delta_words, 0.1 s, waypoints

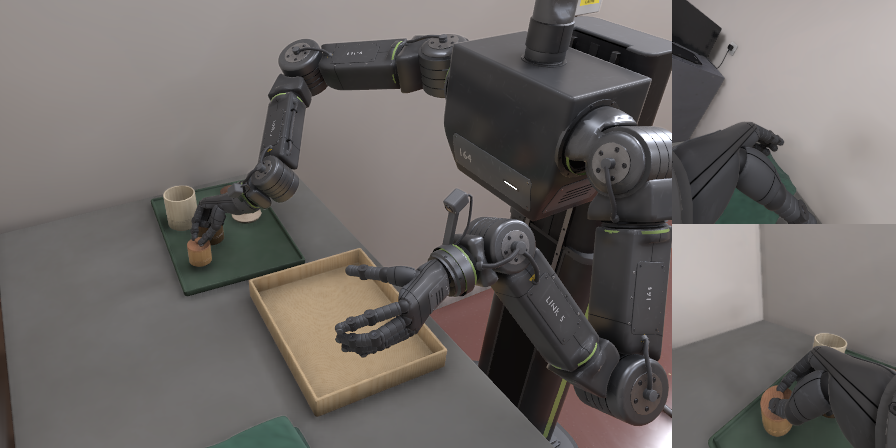R -263 685 927, -45 79 -43, -73 -4 69, 3, tips 14 28 104, 13 49 105, 6 37 53, -8 36 47, -18 35 43. L 20 460 505, -97 19 12, 12 -5 99, 81, tips 13 10 103, 18 -89 104, 3 -89 105, -11 -90 102, -24 -88 86. Base. Camera 758, 1 57 82, 100 -1 0

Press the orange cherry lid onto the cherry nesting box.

R up 3 tipaway 0 close 3t501504499i501497499m500500501r500499501l501500502 L left 1 down 1 B500501500
